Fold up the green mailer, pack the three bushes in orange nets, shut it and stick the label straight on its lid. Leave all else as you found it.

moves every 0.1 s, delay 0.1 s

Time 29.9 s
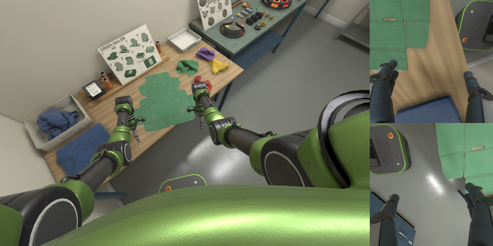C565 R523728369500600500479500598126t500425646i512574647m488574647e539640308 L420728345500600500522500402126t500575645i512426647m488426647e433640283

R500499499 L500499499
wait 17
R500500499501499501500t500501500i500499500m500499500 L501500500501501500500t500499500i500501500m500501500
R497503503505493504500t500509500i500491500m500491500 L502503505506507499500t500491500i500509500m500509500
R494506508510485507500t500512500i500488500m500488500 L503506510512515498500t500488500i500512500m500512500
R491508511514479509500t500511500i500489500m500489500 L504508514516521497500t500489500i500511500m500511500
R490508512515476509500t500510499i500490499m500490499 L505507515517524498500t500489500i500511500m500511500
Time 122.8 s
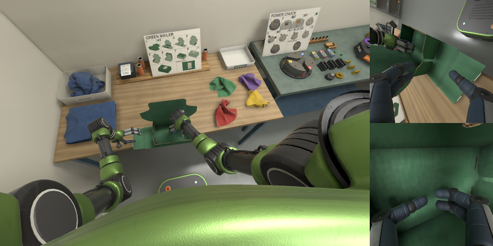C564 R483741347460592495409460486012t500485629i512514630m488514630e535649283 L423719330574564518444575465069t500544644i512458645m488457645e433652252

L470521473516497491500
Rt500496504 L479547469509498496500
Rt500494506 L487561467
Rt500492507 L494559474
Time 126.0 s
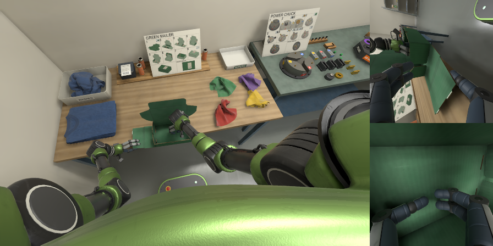C564 R483744349461592496409461486011t500486628i512514630m488514630e534649286 L421732322583542537462591484070t500544644i512458645m488457645e432652249

L517449502503500492500
Rt500477510 L522452503505500489500
L527457503506500487500
L531463504507500485500t500498500
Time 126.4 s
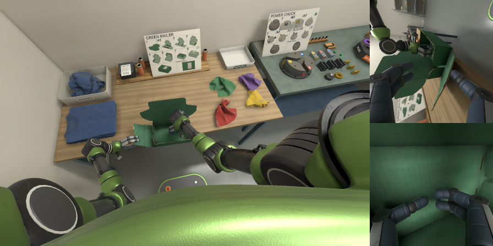C564 R483744349461592496409461486011t500486628i512514630m488514630e533649286 L426715322586533538470594487071t500546644i512458645m488457645e438653243

L534470504507500483500
L535476504507500482500
Rt500477510 L534483504507500482500t500497499
L533489504507500483500
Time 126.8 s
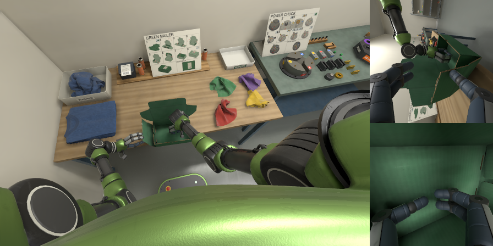C564 R483744349461592496409461486011t500486628i512514630m488514630e533649286 L437705323591514540488599495071t500545644i512458645m488457645e441654240

L526499505506499482500
Rt500476510 L514514506502495481500
L502526507498492479500
L495534508494490478500t500500501
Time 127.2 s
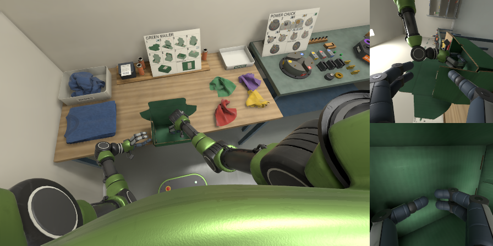C564 R482744349461592497409461486011t500486628i512514630m488514630e533649286 L444705325590493542508600500068t500542643i512458645m488457645e441654240

L493535508494490479500t500501501
L493532507494490482500
L495528506494492484500t500502501
L497523507495496490500t500503501
